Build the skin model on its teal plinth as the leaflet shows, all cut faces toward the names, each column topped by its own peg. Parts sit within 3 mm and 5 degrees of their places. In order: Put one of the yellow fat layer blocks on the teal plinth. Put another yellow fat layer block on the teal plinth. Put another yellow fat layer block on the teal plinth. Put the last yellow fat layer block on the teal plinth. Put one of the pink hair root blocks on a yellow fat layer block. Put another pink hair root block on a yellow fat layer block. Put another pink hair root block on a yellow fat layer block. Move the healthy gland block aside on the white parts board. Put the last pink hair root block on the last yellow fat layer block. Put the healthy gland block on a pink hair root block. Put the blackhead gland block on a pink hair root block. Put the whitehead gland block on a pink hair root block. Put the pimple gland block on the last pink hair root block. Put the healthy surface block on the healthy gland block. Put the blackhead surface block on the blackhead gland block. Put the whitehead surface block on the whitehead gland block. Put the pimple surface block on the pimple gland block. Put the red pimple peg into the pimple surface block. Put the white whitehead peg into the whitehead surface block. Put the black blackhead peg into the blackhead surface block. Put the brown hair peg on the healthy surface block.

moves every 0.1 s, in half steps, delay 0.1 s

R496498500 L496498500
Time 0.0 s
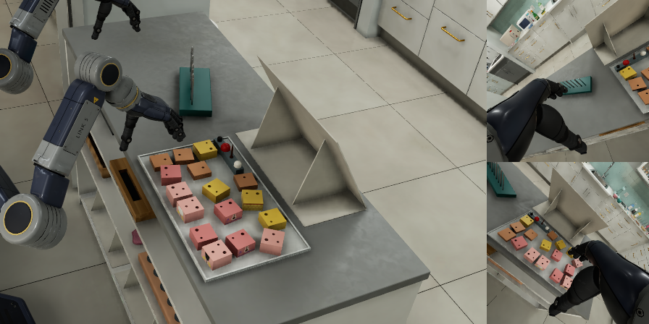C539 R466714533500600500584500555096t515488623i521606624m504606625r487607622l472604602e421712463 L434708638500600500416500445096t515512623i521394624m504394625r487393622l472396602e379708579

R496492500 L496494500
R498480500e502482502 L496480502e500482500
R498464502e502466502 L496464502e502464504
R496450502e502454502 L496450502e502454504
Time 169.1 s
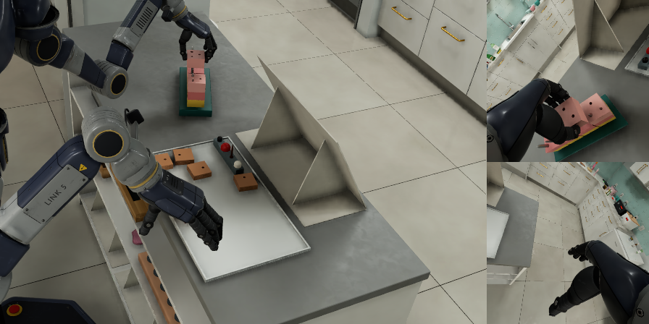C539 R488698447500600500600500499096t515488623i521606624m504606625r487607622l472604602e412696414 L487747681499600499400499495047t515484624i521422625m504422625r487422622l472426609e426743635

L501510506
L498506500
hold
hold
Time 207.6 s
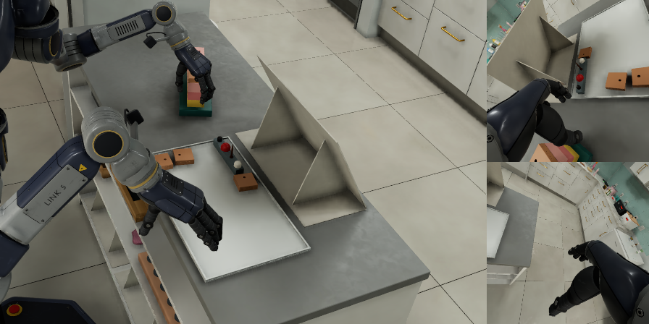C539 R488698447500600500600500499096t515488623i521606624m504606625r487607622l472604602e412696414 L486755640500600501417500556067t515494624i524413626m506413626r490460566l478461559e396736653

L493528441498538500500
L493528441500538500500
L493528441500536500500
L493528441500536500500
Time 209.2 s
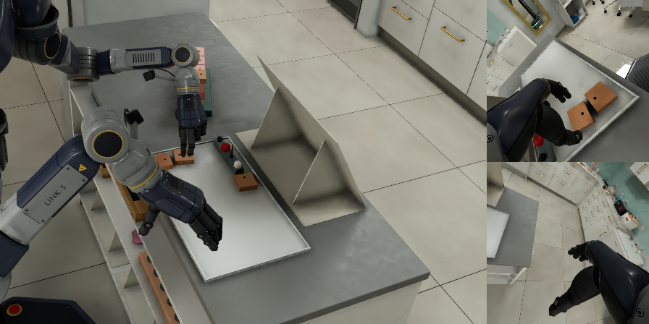C539 R488698447500600500600500499096t515488623i521606624m504606625r487607622l472604602e412696414 L483773607500600500477500597066t515494624i524413626m506413625r490460566l478461559e408741647

L498538500t500493500i500503500m500503500r500500499
L500534500500500498500t500497500i500503500m500503500r500500501
L498528500t500495500i500511500m500505500
L498516500t500496500i500505500m500505500
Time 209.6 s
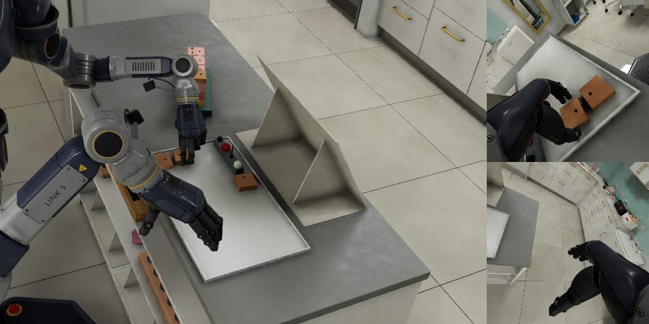C539 R488698447500600500600500499096t515488623i521606624m504606625r487607622l472604602e412696414 L483781606500600499477501597056t515488624i524416626m506417625r490460566l479461559e406744644

Lt500496500i500505500m500505500
Lt500501500i500501500m500502500
Lt501488499i499507499m500505499r500500498l500500499
Lt502476496i499513498m500510498r500500497l500500497
Lt502468492i499516497m500513496r500500497
L498496502t502471493i499515497r500500497l501500497
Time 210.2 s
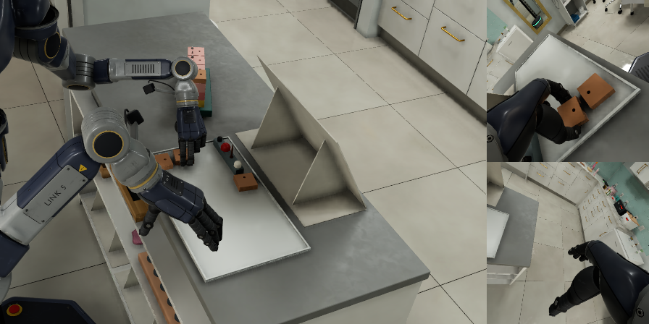C539 R488698447500600500600500499096t515488623i521606624m504606625r487607622l472604602e412696414 L483783606500600500477500597048t515484624i524422625m506422625r490460565l479461558e406745643

L498480502i498517497m499514496r500500497e503488510
L496464504500498500500t502475494i498515497m499513497r500500497l501499498
L493466507500492500500t502479496i499513498m499510498r500500497l500500498
L493474513500486500500t501482497i499511499m500509499l500500498
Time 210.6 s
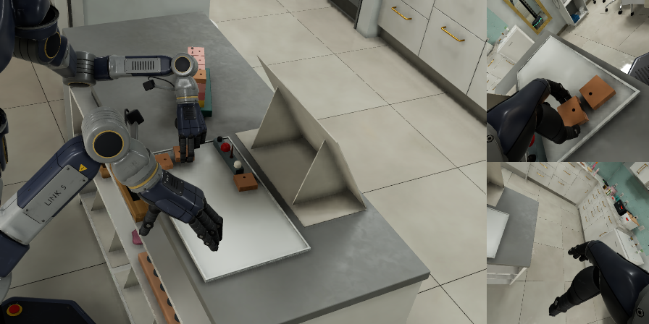C539 R488698447500600500600500499096t515488623i521606624m504606625r487607622l472604602e412696414 L483779607500600500476500597047t515484624i524423625m506422625r490460561l479460555e406743645

L491482515500476500500t501484498i499510499m500507499r500499497l500500498
L491490515500468500500t501486498i499509499l500499498
L490494517500464500500t501488498i500508499m500506499
L490498519500464500500t501489498i500507499m500505499r500499499l500499499
